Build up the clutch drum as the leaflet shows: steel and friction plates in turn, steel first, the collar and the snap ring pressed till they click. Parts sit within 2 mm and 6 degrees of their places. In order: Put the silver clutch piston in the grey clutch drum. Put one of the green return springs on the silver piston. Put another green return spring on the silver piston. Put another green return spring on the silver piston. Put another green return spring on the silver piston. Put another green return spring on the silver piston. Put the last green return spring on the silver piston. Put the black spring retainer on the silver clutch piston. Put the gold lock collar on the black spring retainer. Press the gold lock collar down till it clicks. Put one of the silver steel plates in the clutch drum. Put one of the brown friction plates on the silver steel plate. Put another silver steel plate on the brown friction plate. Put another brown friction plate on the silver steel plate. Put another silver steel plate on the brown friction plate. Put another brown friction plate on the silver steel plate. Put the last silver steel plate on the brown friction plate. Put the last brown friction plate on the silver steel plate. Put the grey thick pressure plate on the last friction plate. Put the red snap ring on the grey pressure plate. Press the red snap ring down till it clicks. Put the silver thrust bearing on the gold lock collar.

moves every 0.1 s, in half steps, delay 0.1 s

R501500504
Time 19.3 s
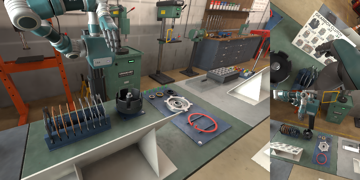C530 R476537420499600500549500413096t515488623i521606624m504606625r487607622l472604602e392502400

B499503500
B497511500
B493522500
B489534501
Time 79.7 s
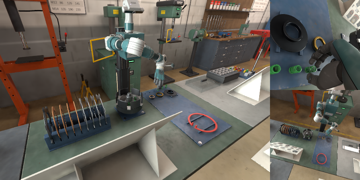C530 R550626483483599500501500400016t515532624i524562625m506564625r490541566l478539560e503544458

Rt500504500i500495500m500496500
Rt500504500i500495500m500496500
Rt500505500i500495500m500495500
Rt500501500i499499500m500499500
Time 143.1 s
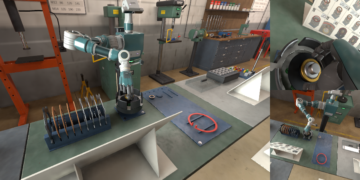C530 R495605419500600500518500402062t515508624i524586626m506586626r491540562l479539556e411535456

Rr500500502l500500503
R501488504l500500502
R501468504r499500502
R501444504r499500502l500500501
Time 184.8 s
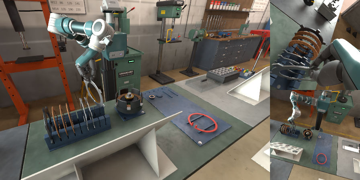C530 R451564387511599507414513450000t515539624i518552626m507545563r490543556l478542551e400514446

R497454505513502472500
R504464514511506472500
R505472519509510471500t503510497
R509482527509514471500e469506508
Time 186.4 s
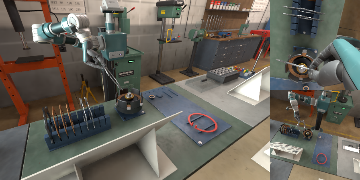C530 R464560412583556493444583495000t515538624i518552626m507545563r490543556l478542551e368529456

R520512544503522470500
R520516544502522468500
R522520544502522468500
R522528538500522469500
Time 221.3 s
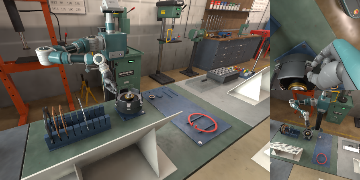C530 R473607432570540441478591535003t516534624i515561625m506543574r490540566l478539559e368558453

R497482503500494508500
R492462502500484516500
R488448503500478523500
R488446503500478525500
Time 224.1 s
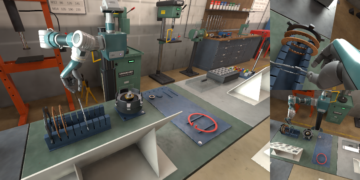C530 R432579381515599499408514462003t516534624i516560625m506543574r490540566l478539559e384533445

R438506438498480523500
R438506438500480523500
R458504457498484517500
R483500484
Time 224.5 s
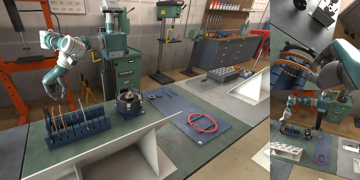C530 R419581368500600501414500450003t516534624i516560625m506543574r490540566l478539559e385533444

hold
hold
R501500504
hold
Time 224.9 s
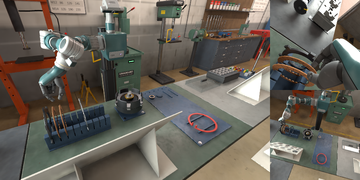C530 R419581368500600500414500450003t516534624i516560625m506543574r490540566l478539559e385534444

hold
R501500504
hold
R501500504
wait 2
R501516502
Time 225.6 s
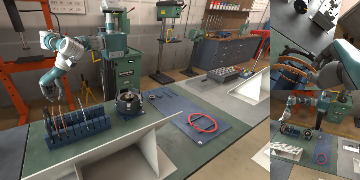C530 R419581368500600500414500450003t516534624i516560625m506543574r490540566l478539559e385534444

R501534502
R501546504e503512495
R503546503
R501538504
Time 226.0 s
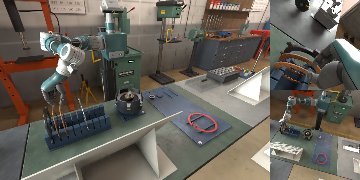C530 R420591368500600500414500450003t516534624i516560625m506543574r490540566l478539559e385536444

R501530504
R501516504
hold
hold
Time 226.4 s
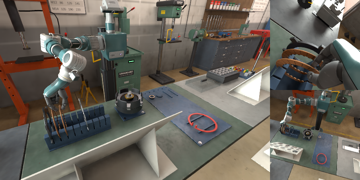C530 R420594368500600500414500450003t516534624i516560625m506543574r490540566l478539559e385538444

hold
hold
R501496502
R501494502
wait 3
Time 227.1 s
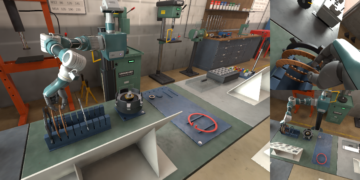C530 R419594368500600500414500450003t516534624i516560625m506543574r490540566l478539559e385537444

Rt499503501i500497501
hold
Rt500504500i501495500
Rt500506500i501493500
Rt500506500i501494500
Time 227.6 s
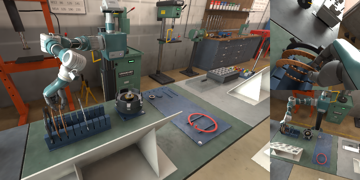C530 R419594368500600500414500450000t515538625i516555626m506543574r490540566l478539559e385537444

Rt500505500i500495500
Rt501503498i501495498
Rt501507496i501491496m500500498r500500498l501500498
Rt501512495i502488495m500500497r500500497
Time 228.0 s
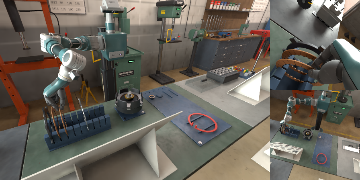C530 R419594368500600500414500450000t515539625i516554626m506543574r490540566l478539559e385537444

Rm500500497l501500497
Rm500500497r500500497
Rm500500497r500500497l500500498
Rm500500497l500500498
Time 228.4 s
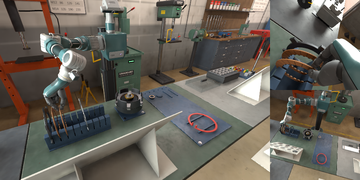C530 R419594368500600500414500450000t515540624i516553625m506543570r490540562l479539556e385537444

R501486504m500500497r500500497l500500498
R501466504
R501438504m500500497r500501497l500501498
R501412504
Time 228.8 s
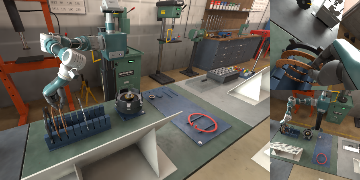C530 R419588368500600500414500450000t515540624i516553625m506543567r490540559l479540554e385535444

R501394504m500500497l500501498
R501390504r499501498l500501498
R501388504
R501388504m500501499l500501499
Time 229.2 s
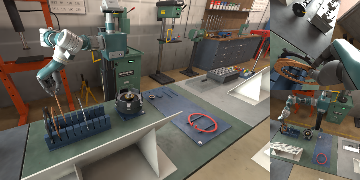C530 R419566368500600500414500450000t515540624i516553625m506544564r490542556l478541551e387528445

R503394505502500499500t502511496m500501499r500502499
R506406509501502498500
R513426517502504491500
R520450528502508485500e510472508
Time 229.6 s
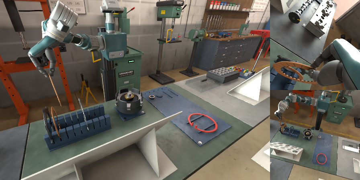C530 R420549369501600501413502450000t515540624i516553625m506545563r490543556l478542551e392520446

R527472539504514476500e497476513
R535490549505518470500e486480516
R541502555506518466500e473486517
R541508555506518466500e470490518
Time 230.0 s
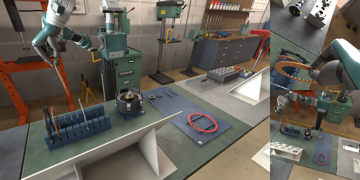C530 R428544378522597502410521461000t515540624i516553625m506545563r490543556l478542551e389516449

R539510554506518466500e468502512
R539512554507518465500
R541512553507518465500
R541514553507518465500
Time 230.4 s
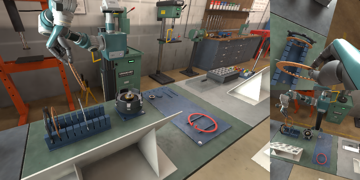C530 R437547389545589502414544474000t515540624i516553625m506545563r490543556l478542551e382518452

R541514555507518465500
R541514555507518465500
R541512555506518466500
R541512553506518466500
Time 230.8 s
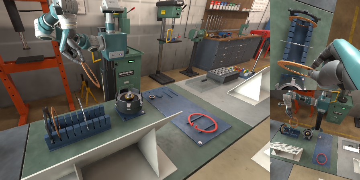C530 R445549398563578499423562486000t515539624i516553625m506545563r490543556l478542551e374523454

R541514553507518465500
R541516555507518465500
R541516555506518466500
R541516555505518464500
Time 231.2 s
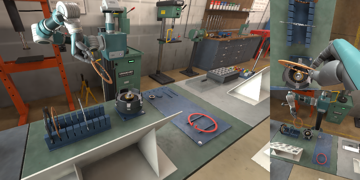C530 R454552408579561493438579498000t515539624i516553625m506545563r490543556l478542551e367530457

R543520553504518466500
R541530547502520468500
R541542539498520469500
R539554531495520472500
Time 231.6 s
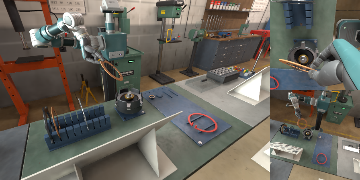C530 R463557419590540480461592507000t515539624i516553625m506545563r490543556l478542551e360537460

R540560527491520473500
R540564527490522476500
R540568527490522476500
R542568526490522476500
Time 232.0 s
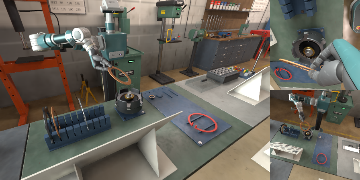C530 R471569423591523465478597506000t515539624i516553625m506545563r490543556l478542551e358542462

R542570526490522476500e504512493
R542570528490522476500
R533552524493516479500
R519528516
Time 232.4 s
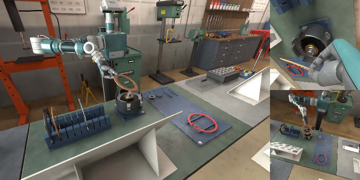C530 R479581427587507452493600503000t515539624i516553625m506545563r490543556l478542551e361545459

R506506507497502495500
R502498506498500499500
R501498504
R507506502506504498500
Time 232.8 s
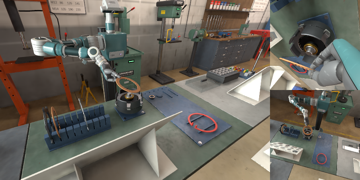C530 R480583428587504450497600502000t515539624i516553625m506545563r490543556l478542551e361545458

R513520501517512494500
R516532500523516492500t503512496i501490497
R513534501519512493500
R507532502511508495500
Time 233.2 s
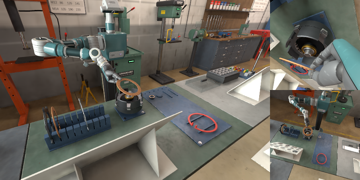C530 R482587427583507444501599514000t515539624i516553626m506545563r490543556l478542551e365546455

R503530503
R503530503501500502500
R503530503501498504500
R499530504504500509500e509496494
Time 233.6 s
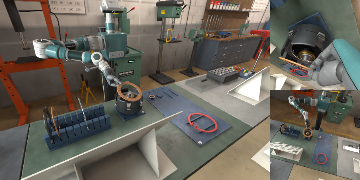C530 R482594427582508443502598517000t515539624i516552626m506545563r490543556l478542551e366548454

R495526505508500516500e516486492
R494524508512500524500
R494524508515500525500
R494524508517500525500
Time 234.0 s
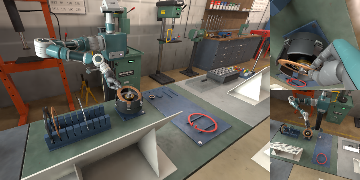C530 R481600428580522444490597524000t515539624i516552626m506545563r490543556l478542551e370544451

R495524505515500525500
R498520507512500522500
hold
hold
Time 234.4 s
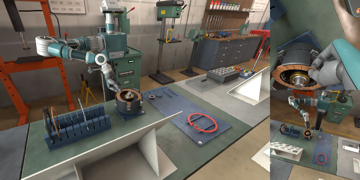C530 R480606429575540447475591532000t515540624i516553626m506545563r490543556l478542551e375542448

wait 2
Rt501506498i501494498
Rt500499500i500499500
Ri500501500
Rt500498500i500501500
Rt501498500i500502500
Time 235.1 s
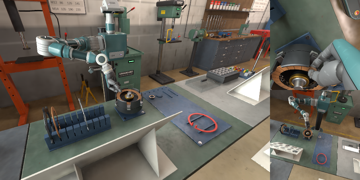C530 R480606429575540447475591533000t515538624i516554626m506545563r490543556l478542551e375542448

Rt500498500i499504500
Rt500495500i498510499m500499504r500498504l501498502
R501500502t500494500i498512498m500500506l500499503
Rt500497500i499512497m500500506r500498507l501498506
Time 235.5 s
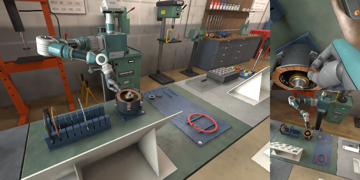C530 R480606429575540447475591533003t515533624i516558625m507544567r490541559l478540553e375542448

Rt500501500i499511498m500500503r500500504l500500504
Rt500502500i498512501m500500502r500500504l500500502
Rm500500502r500500502l500500502
R496506507i498511504r500500502
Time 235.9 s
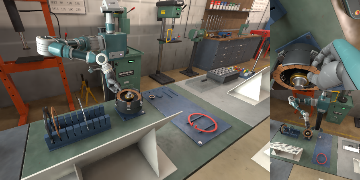C530 R480605428575539447475591532003t515533624i516559622m507544570r490541563l478540556e375542448

R487506514i498511504m500500502r500500502
R480506518i498511504m500500502l500500501
R476506519r500499501
R478504518m499500502r500499501
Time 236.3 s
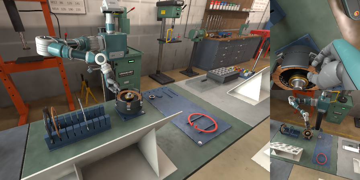C530 R477605430575539447475591532005t515533624i515563625m507544573r490541565l478540558e372543450

R478504518l501500501
R483502515i499506502
Ri500497500l501499501
R499500504i501492499
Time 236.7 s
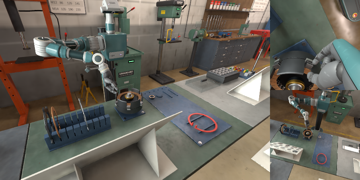C530 R473606433575540447475591533008t515533624i514569627m506544574r490540566l479540559e368544453

Ri501492499
Ri501495499
hold
hold
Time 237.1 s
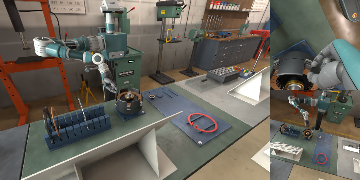C530 R473606433575540447475591533004t515533624i516561625m506544574r490540566l479539560e368544453

R501500502
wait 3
R495476503501492512500
R488454503500482523500e499470502
R488442503501476527500e502462501
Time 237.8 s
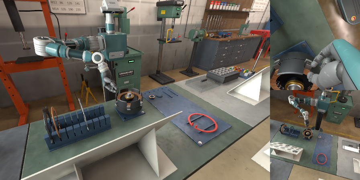C530 R472602433574545451466589531004t515533624i516561625m506544574r490540566l479539560e368542453

R490444503501476527500e510462499
R489448497501476527500
R489450488499476527500
R486454479499476527500
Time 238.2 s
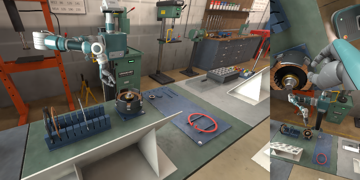C530 R469592432572559464445581523004t515533624i516561625m506544574r490540566l479539560e371535453

R487460472501476527500
R487464466501476527500
R488468460499476527500
R486470456499476527500
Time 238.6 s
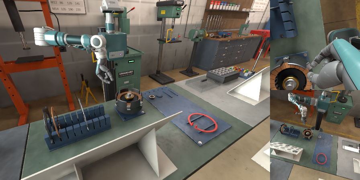C530 R465584423563574477426567510004t515533624i516561625m506544574r490540566l479539560e375530451

R484470455499476527500
R482472455499474529500
R482474453499474529500
R479480452499476527500
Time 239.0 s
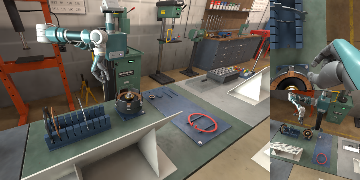C530 R462580415553584487415553498004t515533624i516561625m506544574r490540566l479539560e382526449

R477484452499478527500e527480493
R475490453499478527500
R473492453498478525500
R470500450498478525500
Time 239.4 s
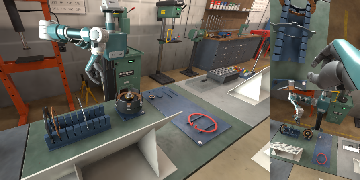C530 R456578405538592494408536483004t515533624i516561625m506544574r490540566l479539560e387522447

R466502449498478525500
R466506447498476525500
R463508446499476527500
R463508446499476527500
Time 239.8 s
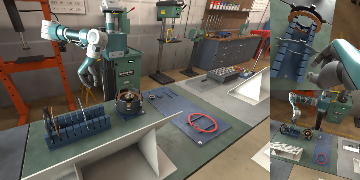C530 R448580393521598499408520467004t515533624i516561625m506544574r490540566l479539560e391522446

R465508445499476527500
R465506445496476526500
R466506449496478526500e519498495
R477504469498486517500
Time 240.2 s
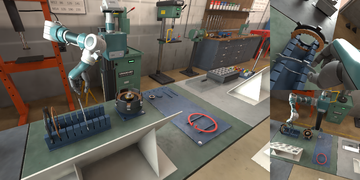C530 R440581381503600501412503452004t515533624i516561625m506544574r490540566l479539560e395522444

hold
hold
hold
hold
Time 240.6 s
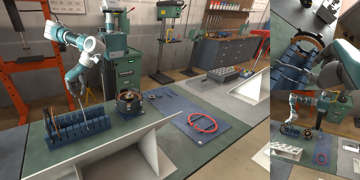C530 R439582380500600500414500450004t515533624i516561625m506544574r490540566l479539560e396522444

hold
R501516502
R501532502
R499542502
R501538504
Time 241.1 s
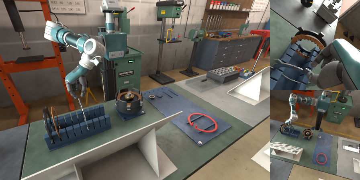C530 R439586380500600500414500450004t515533624i516561625m506544574r490540566l479539560e396524443

R501532504
R501524504
R501514502
hold
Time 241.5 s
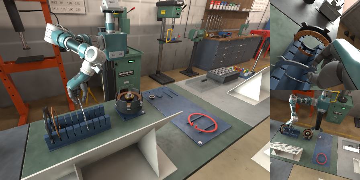C530 R439593380500600500414500450004t515533624i516561625m506544574r490540566l479539560e396527442

hold
R501498504
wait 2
Rt500505500i500495500
hold
Rt500505500i500495500
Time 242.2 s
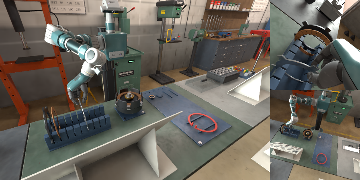C530 R439593380500600500414500450000t515536624i516557626m506544574r490540566l479539560e396527442

Rt500505500i500494500
Rt500505500i501495500
hold
Rt501504498i501494498r500500499l500500499
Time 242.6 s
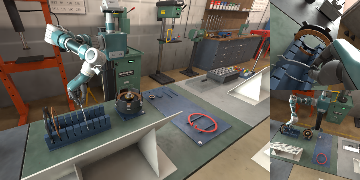C530 R439593380500600500414500450000t515539625i516555626m506544574r490540566l479539560e396527442

Rt501508496i502490496m501500497r500500497l500500498
Rt501511495i502488495l501500497
Rm500500497r500500497
Rt501512496m500500497r500500497l501501497
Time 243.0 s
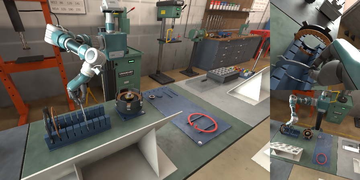C530 R439593380500600500414500450000t515540624i517553626m507544571r490540564l479539557e396527442

Rm500500497r500500497
Rm500500497r500500497l500500498
Rm500500497r500500497l500500498
hold
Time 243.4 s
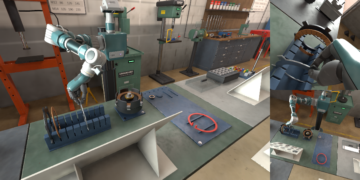C530 R439593380500600500414500450000t515540624i517553626m506544568r490540560l479540555e396527442

Rm500500497r500501497l500501498
hold
Rm500500497l500501498
R501496504
R501494504m500501498r499501499l500501499
hold
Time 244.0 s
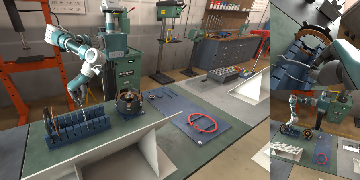C530 R439593380500600500414500450000t515540624i517553626m506544563r491541557l479541551e396527442

hold
Rr500502499
hold
R501494504
R501474504
R501448504
